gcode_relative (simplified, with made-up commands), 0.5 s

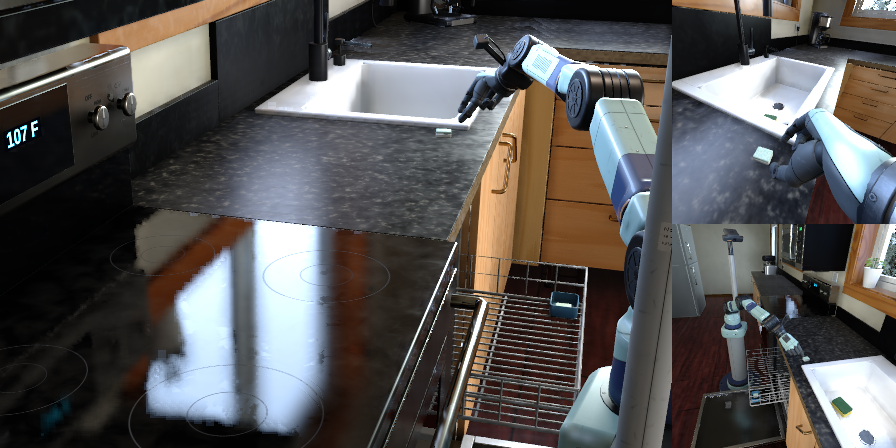R 707 567 974, -11 55 -83, 91 38 14, 23, tips 15 21 124, 15 73 126, 6 44 74, -10 40 66, -21 39 59. Camera -1157 -119 1469, 82 44 -36, 47 -88 1

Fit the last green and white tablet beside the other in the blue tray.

G91 G1 X-0.2 Y1.2 Z-2.6 A0.0 B0.0 C0.0 S22.3
